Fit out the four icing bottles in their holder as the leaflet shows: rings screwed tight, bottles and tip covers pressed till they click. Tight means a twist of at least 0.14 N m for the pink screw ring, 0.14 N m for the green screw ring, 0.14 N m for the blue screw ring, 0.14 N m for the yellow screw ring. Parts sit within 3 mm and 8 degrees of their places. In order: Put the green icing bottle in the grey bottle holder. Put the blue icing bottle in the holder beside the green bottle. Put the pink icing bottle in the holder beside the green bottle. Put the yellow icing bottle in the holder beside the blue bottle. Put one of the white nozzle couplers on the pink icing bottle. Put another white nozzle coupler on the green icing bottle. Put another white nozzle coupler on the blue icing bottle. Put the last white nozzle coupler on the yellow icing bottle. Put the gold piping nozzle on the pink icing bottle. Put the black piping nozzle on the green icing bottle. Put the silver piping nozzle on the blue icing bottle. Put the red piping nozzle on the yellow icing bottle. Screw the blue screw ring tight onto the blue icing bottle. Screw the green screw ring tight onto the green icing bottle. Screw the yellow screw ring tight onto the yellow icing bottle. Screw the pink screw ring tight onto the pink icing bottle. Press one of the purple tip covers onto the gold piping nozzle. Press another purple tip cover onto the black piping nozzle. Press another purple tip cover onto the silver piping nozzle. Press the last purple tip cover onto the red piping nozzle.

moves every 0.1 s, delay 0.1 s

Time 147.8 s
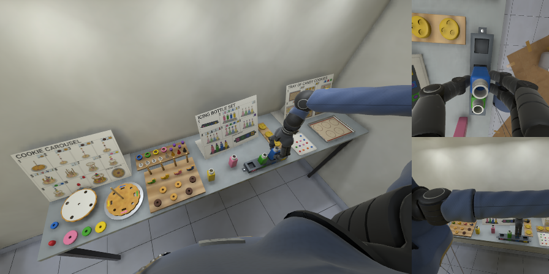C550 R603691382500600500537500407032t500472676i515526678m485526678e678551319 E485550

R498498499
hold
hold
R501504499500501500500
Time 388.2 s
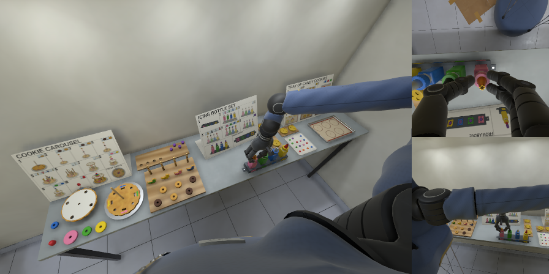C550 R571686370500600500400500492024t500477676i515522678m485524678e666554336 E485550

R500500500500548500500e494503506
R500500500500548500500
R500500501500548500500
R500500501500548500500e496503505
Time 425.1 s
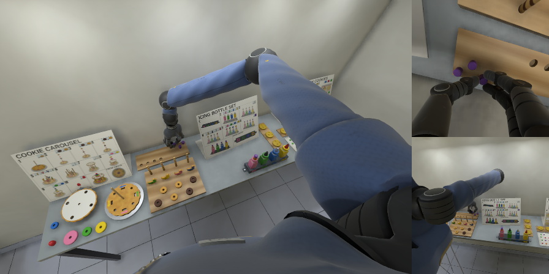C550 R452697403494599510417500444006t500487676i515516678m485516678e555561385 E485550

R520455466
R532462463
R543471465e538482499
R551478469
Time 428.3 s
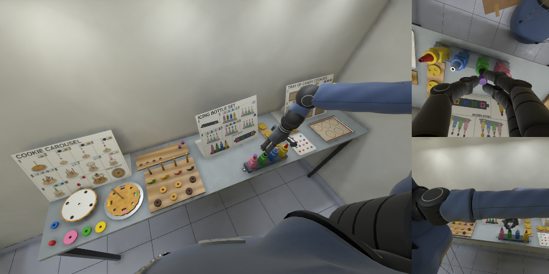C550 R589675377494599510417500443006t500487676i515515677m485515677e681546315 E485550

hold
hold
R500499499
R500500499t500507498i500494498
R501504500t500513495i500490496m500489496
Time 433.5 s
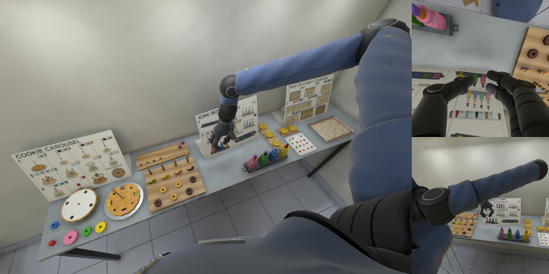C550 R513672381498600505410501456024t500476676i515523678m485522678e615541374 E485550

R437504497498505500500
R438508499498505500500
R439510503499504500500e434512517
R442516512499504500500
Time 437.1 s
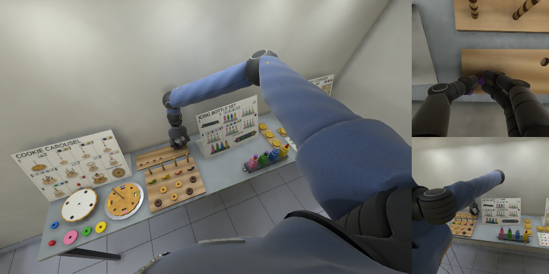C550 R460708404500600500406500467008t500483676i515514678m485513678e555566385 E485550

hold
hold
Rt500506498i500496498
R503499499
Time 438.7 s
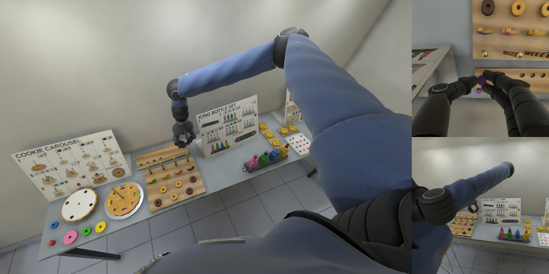C550 R480679385500600502406500467007t500484676i515513678m485513678e581548385 E485550

R563487481e556492489
R566491486
R567493490
R567494493e559493478
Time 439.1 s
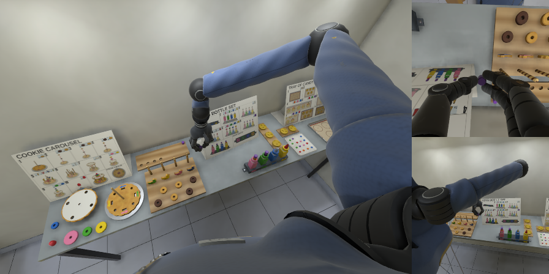C550 R503676380500600501406500467007t500484676i515513678m485513678e608545378 E485550

R565493496e557493475
R565493498e556495472
R566494498e557496468
R566494500e553496466
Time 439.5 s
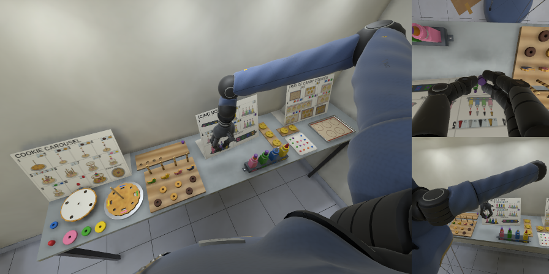C550 R534672379499600501406500467007t500484676i515513678m485513678e634541364 E485550

R566497500e552500463
R565495502e549499461
R565495502e545499460
R566497502e541502459
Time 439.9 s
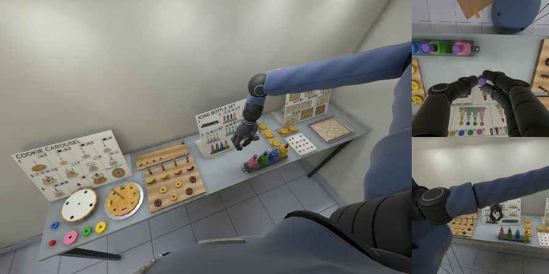C550 R558671380500600501406500467007t500484676i515513678m485513678e658541345 E485550

R565497502e538505458
R564498503e534504459
R564499504
R561504504
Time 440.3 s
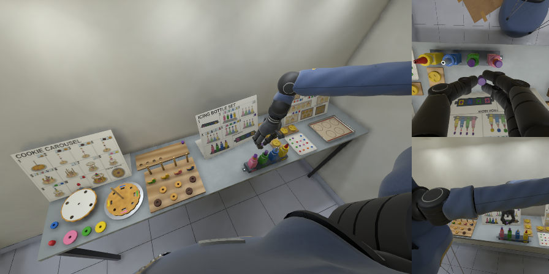C550 R586670382500600500406500467007t500484676i515513678m485513678e675543324 E485550

R554508502
R535512501
R516513501
R504508501
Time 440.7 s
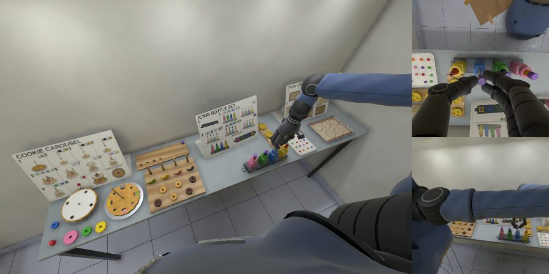C550 R605674383500600500406500467007t500484676i515513678m485513678e681546314 E485550

R500502499
hold
hold
hold
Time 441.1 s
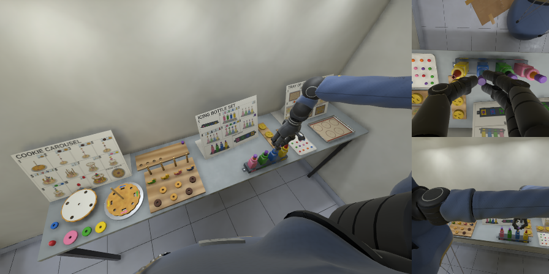C550 R606675383500600500406500467007t500484676i515513678m485513678e681546314 E485550

hold
R498499499
R497499499
hold
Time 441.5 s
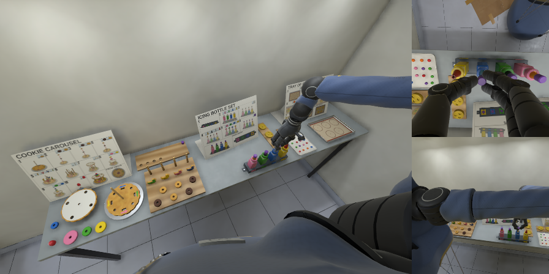C550 R605675383501600500406501467007t500484676i515513678m485513678e681546314 E485550

hold
hold
R499505498t500508497i500493498m500493498
R499511498t500514494i500488495m500489495
R499513499t500517492i500486494m500486494
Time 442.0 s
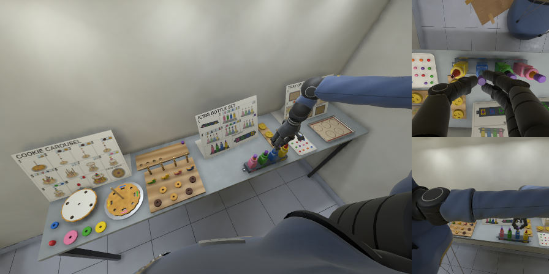C550 R605678383500600500406501467006t500484676i515513678m485512678e680547315 E485550

R500512499t500518492i500486494m500486494e493500513
R500511498e494500512
R500509498e494501510
Ri500488496e495502509
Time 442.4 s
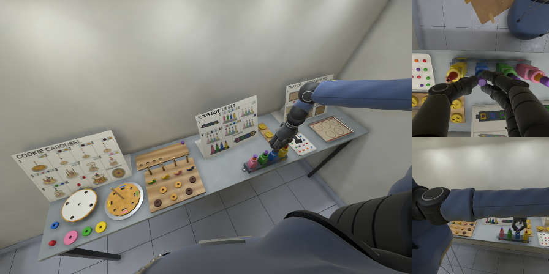C550 R605681384500600500406501467003t500486675i515511676m485512677e680547317 E485550

hold
hold
hold
R500503498
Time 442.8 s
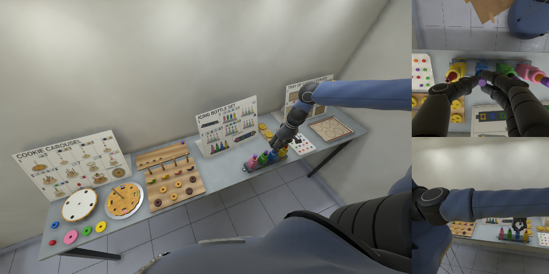C550 R605681384500600501406501467003t500486675i515510677m485512677e680547317 E485550

R500500498
R500498498
R500496498
R500496498
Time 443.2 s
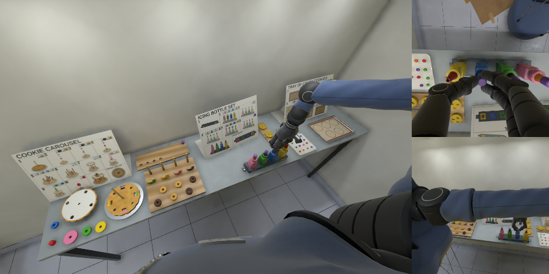C550 R605681383500600500406500467003t500486675i515511677m485512677e680547316 E485550

Rt500516493i500488494
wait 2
Rt500508496i500494497m500493497
Rt500501500i500500501m500499500
Rt500499500i500502500m500501500
Rt500498500i500503500m500503500
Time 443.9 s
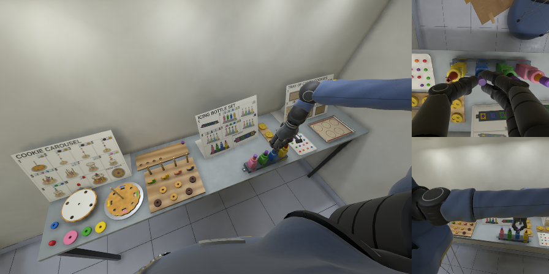C550 R605680383501600500406501467006t500485676i515512678m485513678e680547316 E485550

Rt500497499i500503499m500503499
Rt500493500i500509500m500508500
Ri500510500m500509500
Ri500509500
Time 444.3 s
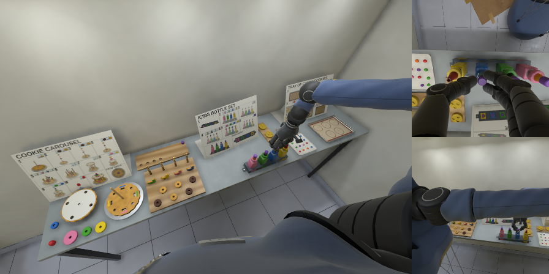C550 R605680383501600500406501467016t500480676i515518678m485519678e680547316 E485550

R500499499t500498501i500503500m500503500
Rm500499500
Rm500499500
hold
hold
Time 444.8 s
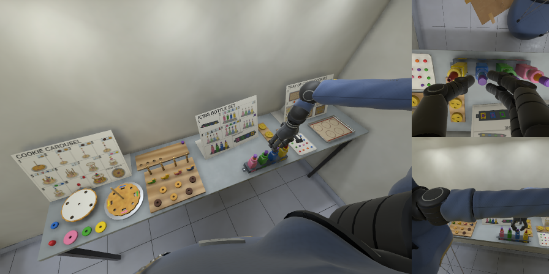C550 R605680383500600500406501467024t500476677i515523678m485523678e680547316 E485550

R498491499
R495483500
R481478504
R465479508e480489533
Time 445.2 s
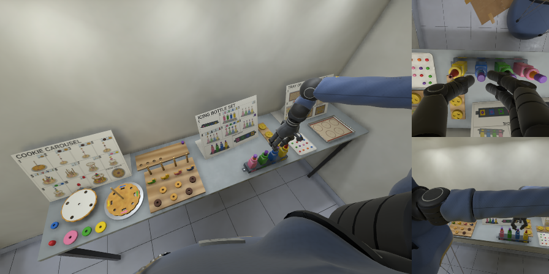C550 R600673385500600501406500467024t500476677i515523678m485523678e679546317 E485550

R449484510500500500500e469488547
R441491508e465489551
R438496504e460495552
R438497500501500501500e458496549
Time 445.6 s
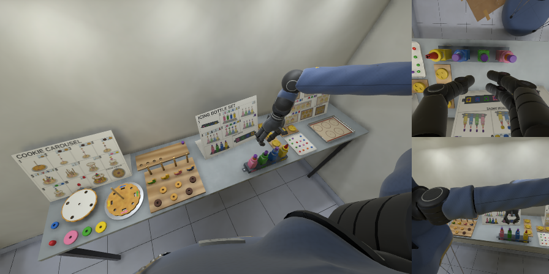C550 R576669388500600501406501467024t500476677i515523678m485523678e667540335 E485550

R437498497e457496547
R436498495502500501500e454498546
R437502493e453501544
R438502492502500501500e449504542
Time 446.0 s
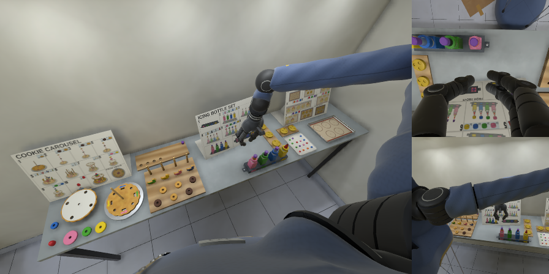C550 R552670386500600503406501467024t500476677i515523678m485523678e649540353 E485550

R439501492e449502539
R439503490501500501500e444506538
R438501491e442504536
R439503491502499501500e440505533
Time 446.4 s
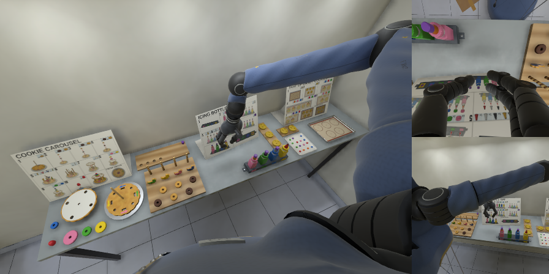C550 R526671383499600505406501467024t500476677i515523678m485523678e627541368 E485550

R438504492e438509530
R438505494502500501500e437508527
R439506497e438511523
R439506500501500501500e437510520
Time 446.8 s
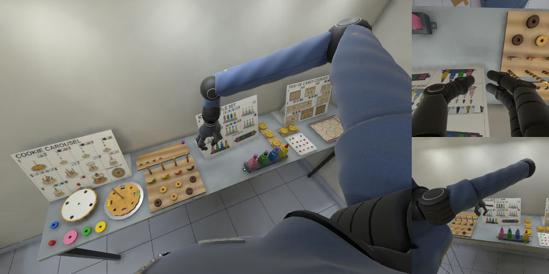C550 R496674380499600507406501467024t500476677i515523678m485523678e602543380 E485550

R441510505501500501500e439514516
R442511513502500502500e442512513
R449517523502500502500
R457518534
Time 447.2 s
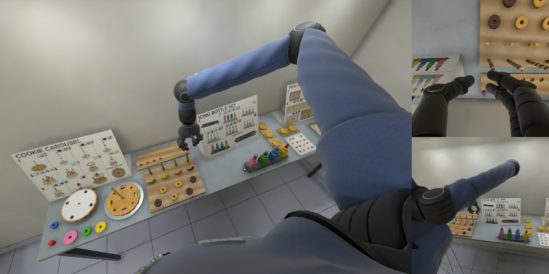C550 R475678386498600508406501467024t500476677i515523678m485523678e578547385 E485550

R469524542502500501500
R479527548e471521501
R490531548502500501500e478521500
R498532544e484523499
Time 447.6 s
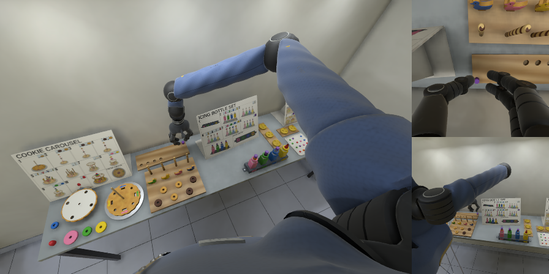C550 R464691405498600509406501467024t500476677i515523678m485523678e565556386 E485550

R503530528502500501500e489522499
R503520514
R503512503
hold
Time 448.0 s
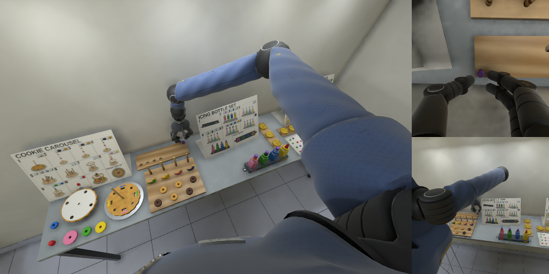C550 R463700412497599510406501467024t500476677i515523678m485523678e562560385 E485550

hold
hold
hold
hold
R503500499
